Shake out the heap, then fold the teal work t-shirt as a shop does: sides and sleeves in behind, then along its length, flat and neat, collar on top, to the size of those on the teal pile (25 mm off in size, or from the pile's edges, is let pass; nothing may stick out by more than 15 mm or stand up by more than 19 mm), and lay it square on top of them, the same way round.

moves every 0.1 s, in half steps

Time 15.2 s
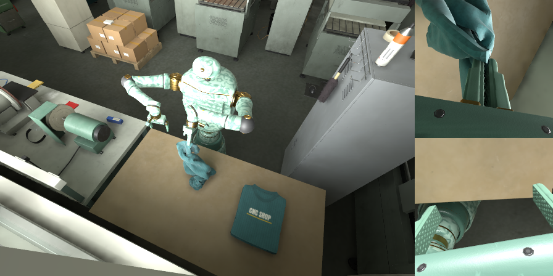C554 R422768461500600500402500521110e372710514 L477742413486589458469455416003e554691411

L503436489511502496500
L502436487513504496500
L502436485513504496500
L503436484511502496500
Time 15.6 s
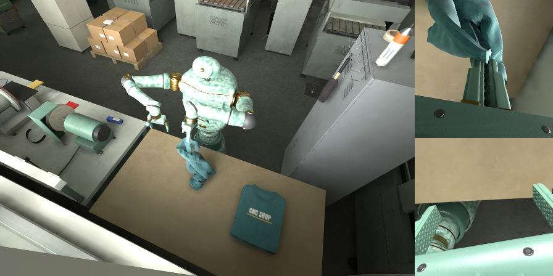C554 R422768461500600500402500521110e372710514 L477728409488594467466465413003e555685414

L503438484511502496500
L502442485510502497500
L502450485510502497500
L501466489
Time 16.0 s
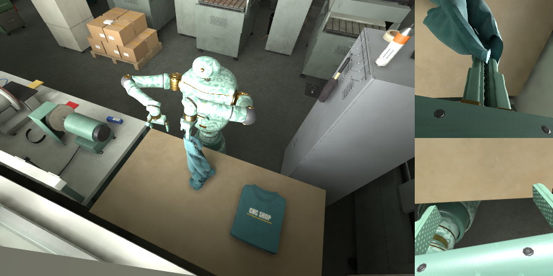C554 R422768461500600500402500521110e372710514 L477716406490596475464473411003e554680417

L500480494504500499500
L501490497
L502496499
hold
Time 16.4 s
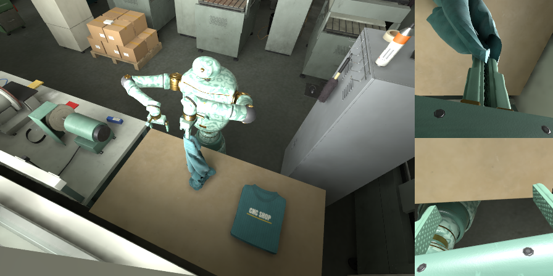C554 R422768461500600500402500521110e372710514 L477713405490597476464474410003e554679417

hold
hold
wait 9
E498493
E494471
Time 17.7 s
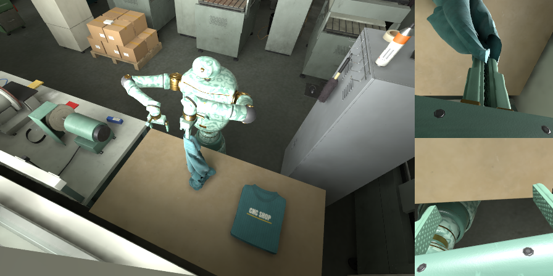C554 R422768461500600500402500521110e372710514 L477713405490597476464474410003e554679417

E488443
E483422
E482420
E487441
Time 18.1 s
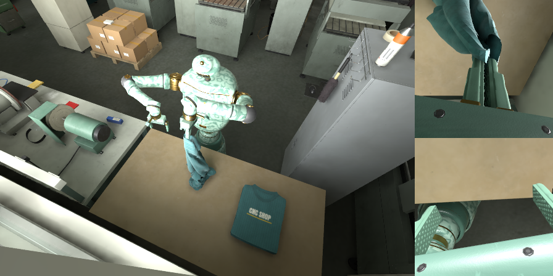C554 R422768461500600500402500521110e372710514 L477713405490597476464474410003e554679417

hold
hold
hold
hold
hold
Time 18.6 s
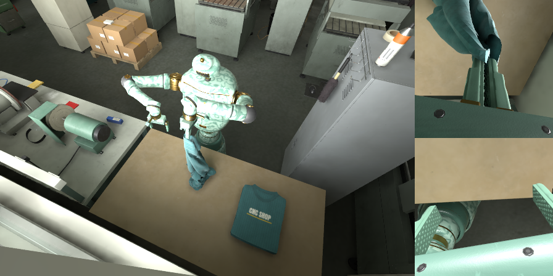C554 R422768461500600500402500521110e372710514 L477713405490597476464474410003e554679417

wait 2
R501496502 L501496502
R501490502e500496504 L501488502e499490503
R501482502e502486506 L501480502e499480507
R501474502e502476506 L502472504e499472509
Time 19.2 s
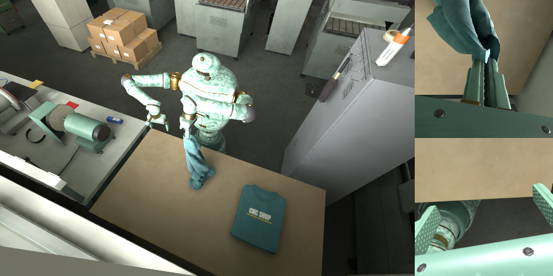C554 R422766462500600500402500521110e372709515 L477711405490597476464474410003e554676418

R501468502e504468505 L502468504e500466511
R500460500498500501500e505462507 L501460502e501460513
R501454502e505458507 L501452502498502501500e499456513
R501452502e505456507 L501452502e498456512
